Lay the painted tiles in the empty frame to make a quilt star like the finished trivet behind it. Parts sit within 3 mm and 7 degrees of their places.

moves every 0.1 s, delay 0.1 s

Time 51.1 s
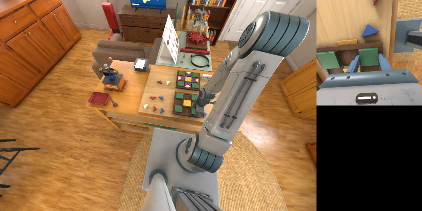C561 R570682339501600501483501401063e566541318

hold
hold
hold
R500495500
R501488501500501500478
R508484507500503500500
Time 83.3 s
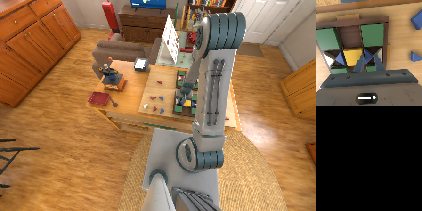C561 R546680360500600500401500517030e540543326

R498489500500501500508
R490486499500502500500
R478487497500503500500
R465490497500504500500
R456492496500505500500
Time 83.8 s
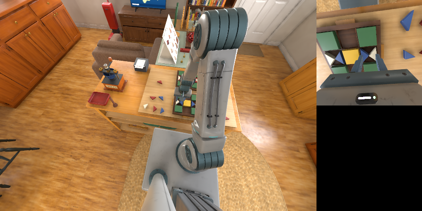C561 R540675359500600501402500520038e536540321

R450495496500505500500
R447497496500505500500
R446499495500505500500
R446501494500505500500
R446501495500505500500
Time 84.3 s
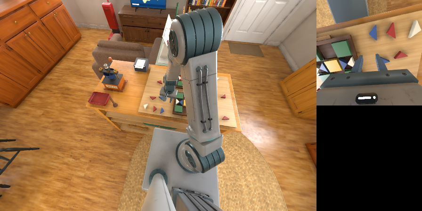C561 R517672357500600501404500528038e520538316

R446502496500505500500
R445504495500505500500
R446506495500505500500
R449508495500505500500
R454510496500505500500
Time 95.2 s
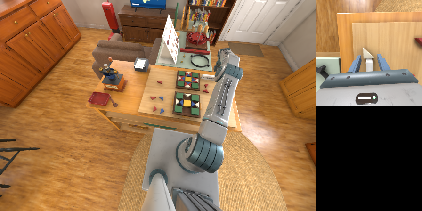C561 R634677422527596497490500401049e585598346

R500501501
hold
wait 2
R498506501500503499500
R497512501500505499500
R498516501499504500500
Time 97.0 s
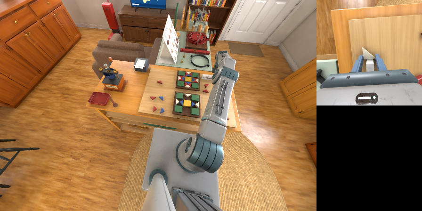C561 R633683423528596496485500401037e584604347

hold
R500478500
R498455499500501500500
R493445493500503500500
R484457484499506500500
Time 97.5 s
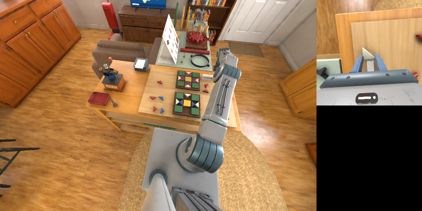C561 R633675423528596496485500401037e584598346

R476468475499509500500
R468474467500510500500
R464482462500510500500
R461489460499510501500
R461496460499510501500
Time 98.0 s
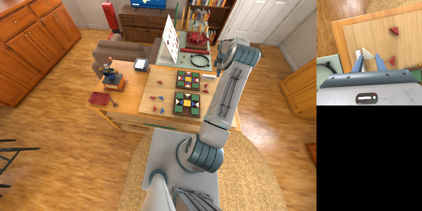C561 R621658410527596493471501404037e577569339

R461499460499510501500
R461501459499510500500
R462501459499511500500e474468481
R462501459500511500500
R461501460500510500500
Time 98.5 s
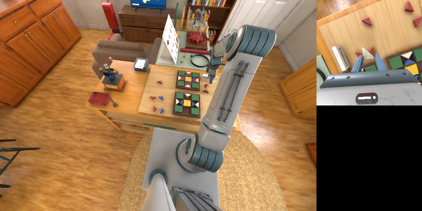C561 R604657392525596488456500410037e566551329

R461501460499510500500
R462501460499510500500
R462501460499510500500
R462501460500510500500
R462501460500510501500
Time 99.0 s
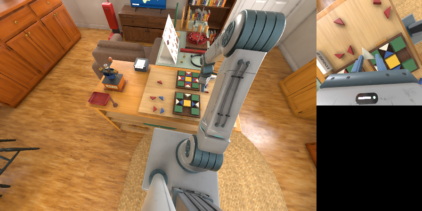C561 R582657370523596484440501420037e555539320

R462502460500510501500
R462508460499510500500
R462516461499510500500
R464526463499510500500
R468533465500510500500
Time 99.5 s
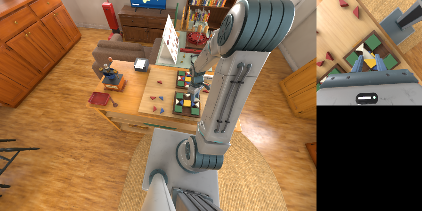C561 R563660350519596480427501432037e547533313

R475538473500509500500
R483536482500508500500
R492524491
R497510497
hold
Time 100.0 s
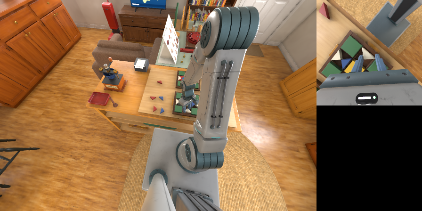C561 R552675338516596478418501443037e540539321

hold
R500501500
R500503500
R500506500
R499509501
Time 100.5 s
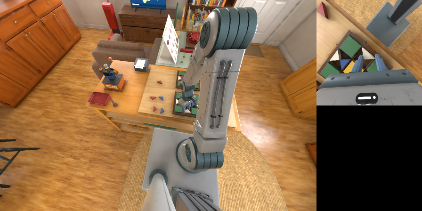C561 R552676338516596478418500443037e540539321

R499510500
R500509500
R500508500
R500506500
hold
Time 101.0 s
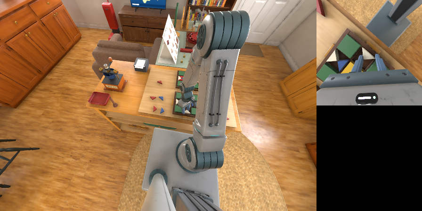C561 R552679338516596478418500443037e540542324

hold
hold
hold
R500501500501500500510
R500501500501500500505
hold
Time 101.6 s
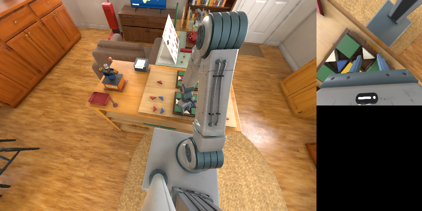C561 R552680338516596478418501443044e540542325

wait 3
R500495500
R499489501500500501496
R491487505501495501500
R481489510502490502500
R469491516503486503500
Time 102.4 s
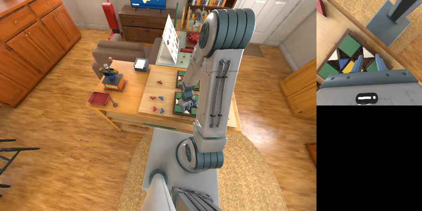C561 R551677339515596479418500443038e540539321

R462493520504485504500
R456496523504484504500
R453498525503484504500
R452500525503484504500
R452501525503484505500
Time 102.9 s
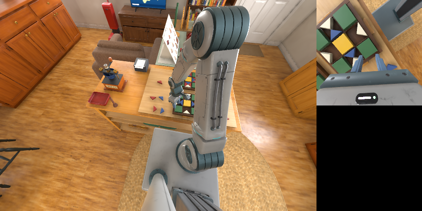C561 R532673349514598489437500422038e534538319

R452502525503484505500
R452502525503484505500
R453504525502484505500
R453505525502484506500
R455509524502484506500
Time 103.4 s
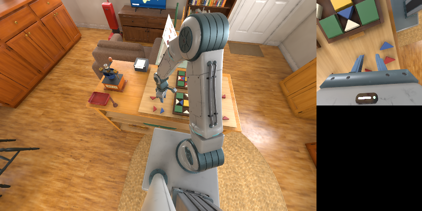C561 R507673361509600496461500408038e527543323

R459511522502485505500
R468512516501486505500
R479511511501488504500
R490507506501493503500
hold
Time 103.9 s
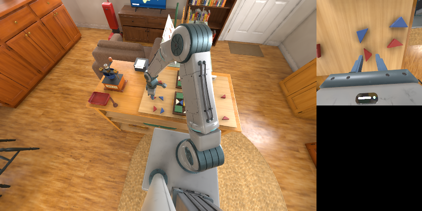C561 R490677371501600500485500401038e524551331

hold
hold
hold
hold
R501508500
R501515500
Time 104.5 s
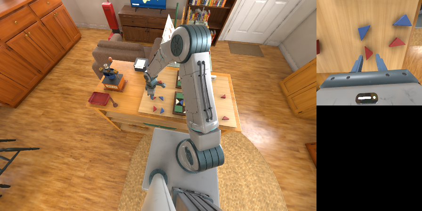C561 R489678372500600500487500401038e524552331

R501517500
R500514500
R500509500
hold
hold
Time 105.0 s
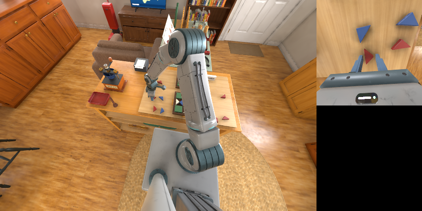C561 R489684372500600500488500401038e522555334

R500501500500500500483
hold
hold
hold
hold
R500501500500500500493
R500501500500500500504
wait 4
R500494500
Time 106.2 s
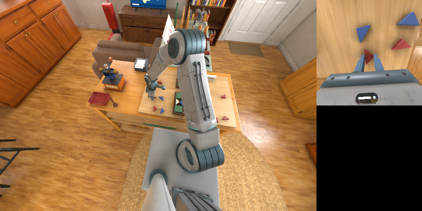C561 R489684372500600500488500401026e522555334

R502487500
R511481498
R524481496
R538483495500501500500
R548486494500502500500
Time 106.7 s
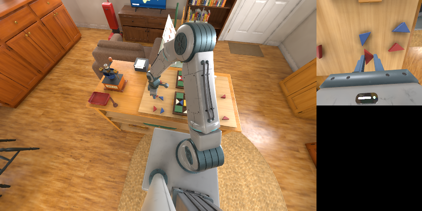C561 R493677371500600500487500401026e526550331

R554491492
R557495492499502500500
R558500492
R558503492500502500500
R555505492
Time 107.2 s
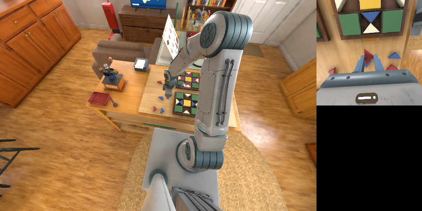C561 R519673367500600500485500401026e543543325

R550507493500501500500
R539508495500501500500
R527508496500502500500
R513505498
hold
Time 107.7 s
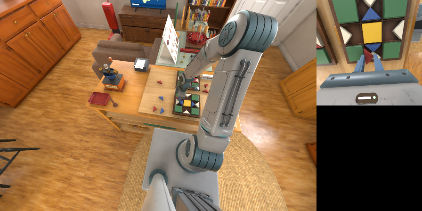C561 R542676364499600500482500402026e555542324

hold
hold
hold
R500504500500500499500
R500507500
R500510500
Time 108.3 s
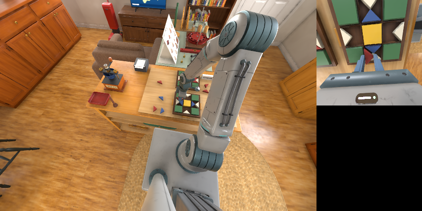C561 R543676364500600500482500402026e555542324

R500510500
R500510500
R500508500
R500505500
hold
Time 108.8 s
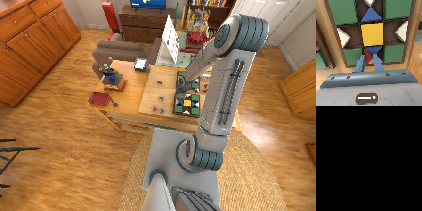C561 R543680364500600500482500402026e554545327

hold
R500501500500500500510
R500501500500500500504
hold
hold
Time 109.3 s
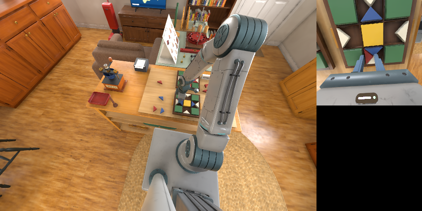C561 R543681364501600500482500402030e554545327

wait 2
R500495500
R499489502500500500508
R494486509500502500500
R486488518500504500500
R478490530500506500500
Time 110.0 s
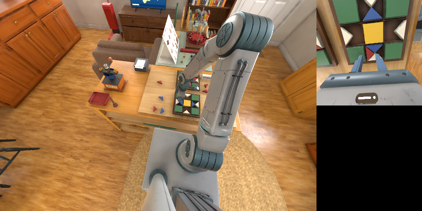C561 R541676366500600500480500402038e554543325

R472492537500507500500
R468495543500507500500
R467498545500507500500
R466500546500508500500
R467501546500508500500
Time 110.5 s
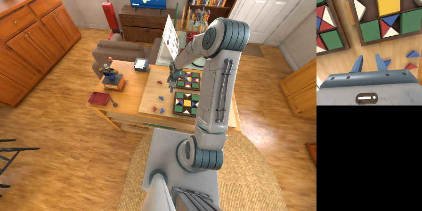C561 R527673386501600500469500405038e548548331

R466503546500507500500
R467506546501507500500
R468509544501507501500
R472511540501507501500
R478512531500507500500
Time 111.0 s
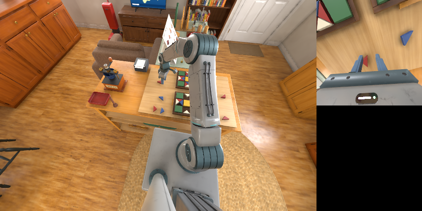C561 R512674406500600500458500409038e538563342

R485511521500506500500
R492507510
hold
hold
R500501500
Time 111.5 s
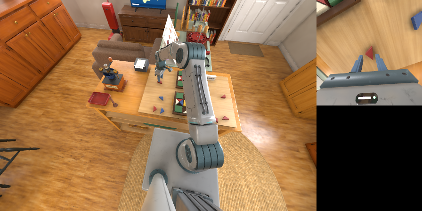C561 R505678416500600500451500413038e532573348

hold
R500505500
R501511500
R501515500500500499500
R501515500
R500511500
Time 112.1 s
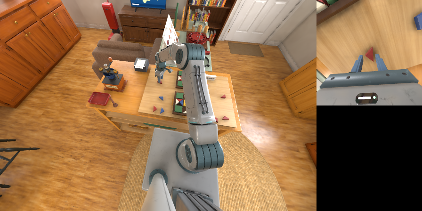C561 R505681416500600500451500413038e532575348

R500507500
R500503501
R500502500
R500501500500500500483
hold
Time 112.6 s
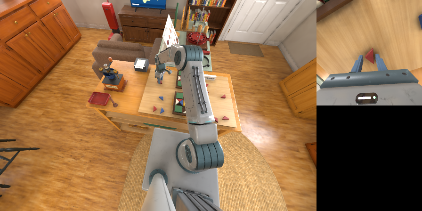C561 R505684416501600500451500413038e531577349

R500501500
hold
R500501500501500500493
R500501500500500500504
hold
hold
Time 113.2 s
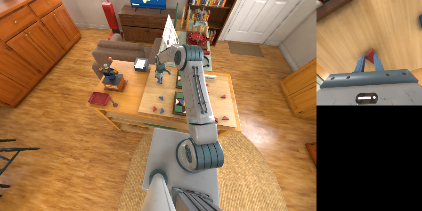C561 R505684416501600500451501413026e531577349

hold
hold
hold
R500494500
R501487499
R506481492501498500500
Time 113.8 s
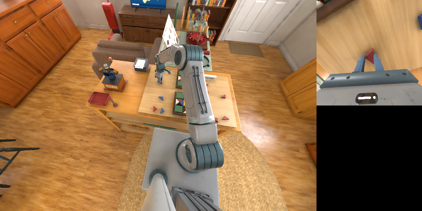C561 R505682416501600500451500413026e532576349

R511481482500496500500
R518483471500495501500
R522486463499494501500
R526491458500494500500
R527494456500493500500
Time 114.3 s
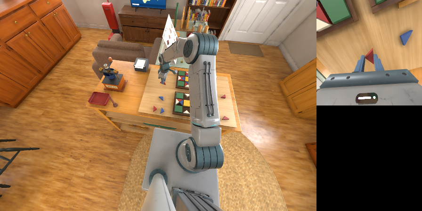C561 R513674403500600500458500409026e537562342

R528498455499493500500
R528499455499494500500
R527501456499494500500
R527501455500493500500
R528502455500493500500
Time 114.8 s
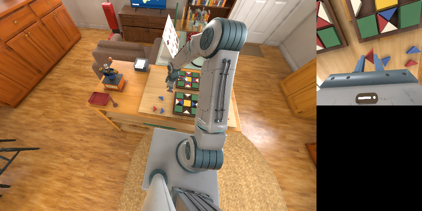C561 R525672383500600500467500406026e546548331

R527503456500494500500
R526505458499494500500
R523507462499494500500
R518508470499494500500
R512507480500495500500
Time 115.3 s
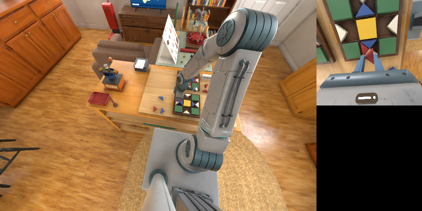C561 R538674362500600500478500402026e553541322

R507505490
hold
R500502500
hold
hold
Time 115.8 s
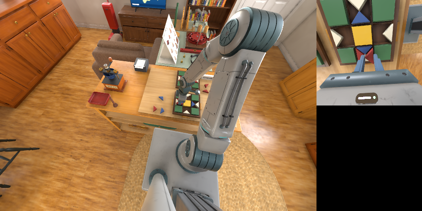C561 R542676357500600500483500402026e554540321

R500505500500500499500
R500508500
R499511500
R500511500
R500510500
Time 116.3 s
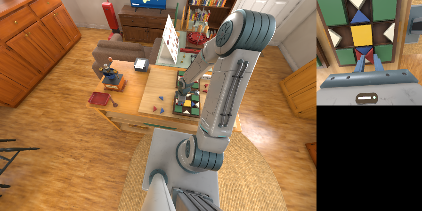C561 R541678357501600500483500402026e553541323

R500508500
hold
hold
hold
R500502500500500500510
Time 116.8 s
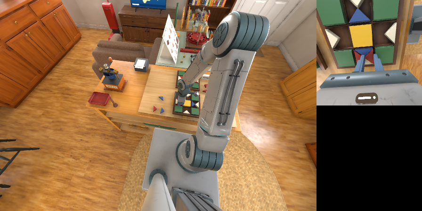C561 R541681357501600500483500402026e552543325

R500502500500500500504
hold
hold
hold
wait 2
R500495500
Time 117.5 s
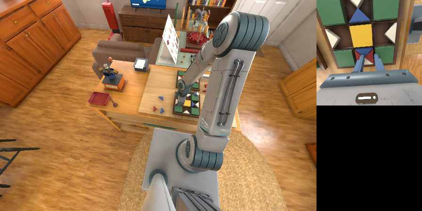C561 R541681357501600500483500402030e552543325

R498489501500501500508
R491486504500506500500
R481487509500512500500
R470490515500516500500
R462492519500518500500
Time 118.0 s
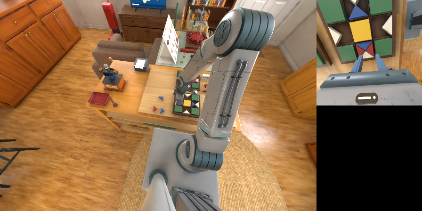C561 R538676358500600500475500403038e550540322

R457497520499519500500
R455502522500520500500
R456507521500520500500
R460511519500519500500
R470512515500517500500
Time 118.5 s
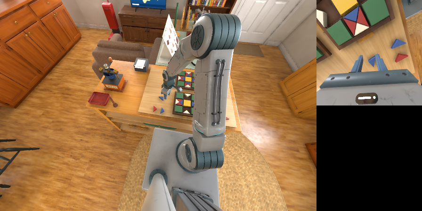C561 R517674368500600500445500417038e537543326

R480512510501514500500
R490508505501509500500
hold
R500501500
hold
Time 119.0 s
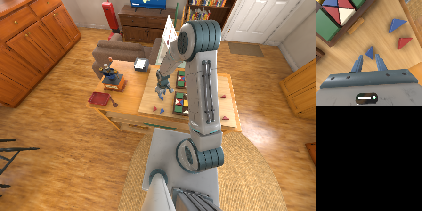C561 R508678373500600500429500430038e528548329

hold
hold
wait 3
R501508500
R501514500
R500516500
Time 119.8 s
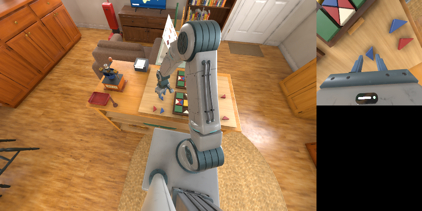C561 R508680373500600500429500429038e528548330

R499513500
R500509500
R500505500
hold
R500501500500500500483
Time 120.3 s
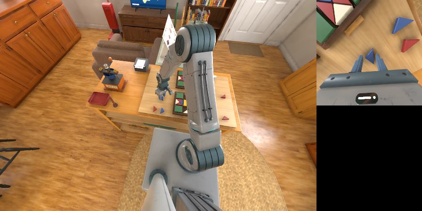C561 R508684373500600500429500429038e527552332

hold
hold
hold
R500501500500500500493
R500501500500500500504
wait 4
R500495500
R502488500500499500500
R511481499500495500500
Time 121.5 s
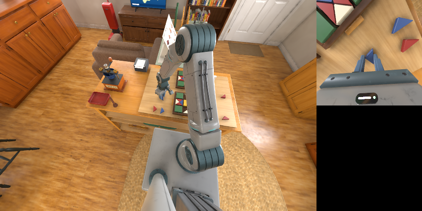C561 R508683373500600500429500429026e527551332

R522480498500490500500
R536482498500487500500e528481484
R546487497500485500500e534483485
R552491496500484501500e538486487
R555495497500484501500e540489488
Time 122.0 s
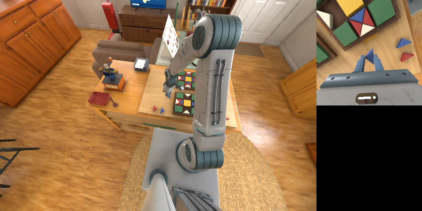C561 R524673372500600501444501417026e538544327

R556499496499484500500
R555503496500484500500
R552505496500484500500
R548507497500485500500
R537508498500486500500
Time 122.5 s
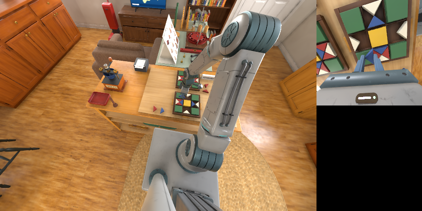C561 R548673370500600500467500406026e557543324

R525508499500489500500
R513505499500493500500
hold
R500501500
hold
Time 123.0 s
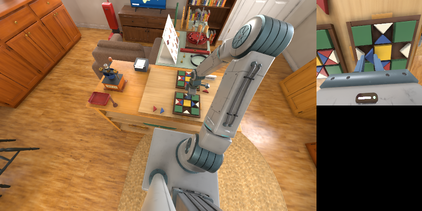C561 R560675369500600500483500402026e566545323

hold
hold
R500504500500500499500
R501508500
R500511500
R500511500
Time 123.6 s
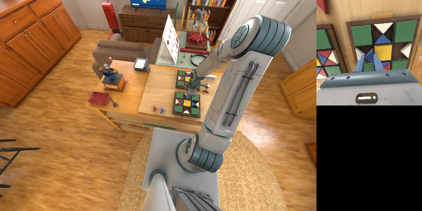C561 R560677369501600500483500402026e565545324

R500510500
R500508500
hold
hold
hold
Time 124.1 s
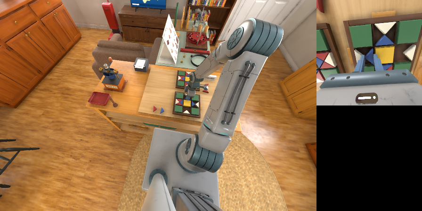C561 R560680369501600500482500402026e565547327

R500502500500500500510
R500501500500500500504
hold
hold
hold
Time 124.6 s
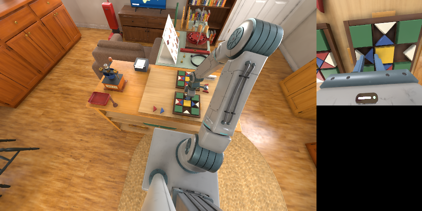C561 R560680369501600500482500402030e565547327

hold
R500495500
R502489500501501500508
R509486504501502500500
R519487509500503500500
R531490516499505500500
R539492519500506500500
